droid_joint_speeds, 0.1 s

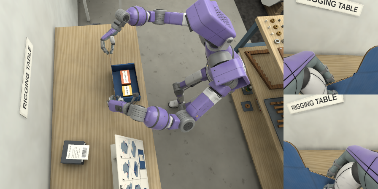R joints 81 38 -32 83 75 -64 38, 649 -150 1046, 0 71 -70, 100 -1 0, 6, tips 15 36 124, 21 57 126, 4 56 125, -13 58 122. L joints 78 30 -18 81 66 -74 32, 650 152 1045, -1 -70 -71, -100 2 0, 7, tips 15 -35 124, 21 -55 125, 4 -58 125, -13 -58 122. Torso joints 423. Base. Camera 645 591 2108, -12 -38 -92, -98 17 6

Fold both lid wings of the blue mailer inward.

[-0.01, -0.01, 0.00, 0.00, -0.01, 0.01, 0.00, 1.00, 0.000, 0.016, 0.000, 0.000, -0.028, 0.001, 0.000, -0.018, -0.002, 0.000, -0.019, 0.001, 0.00, 0.00, 0.00, -0.01, 0.00, 0.00, 0.00, 1.00, 0.001, -0.030, 0.000, 0.000, 0.034, 0.004, 0.000, 0.029, 0.002, 0.000, 0.019, 0.001, 0.000, 0.000, 0.000, 0.00]
